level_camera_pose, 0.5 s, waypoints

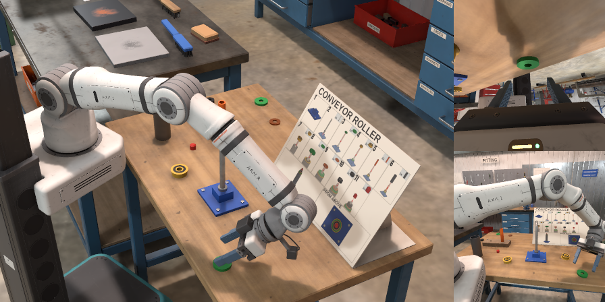R -13 1092 1107, -76 64 14, -18 0 -98, 68. Camera 1943, 0 59 81, 100 0 0
R497773527424564514482500402068

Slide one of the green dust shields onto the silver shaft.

R497781527424564514482500402064
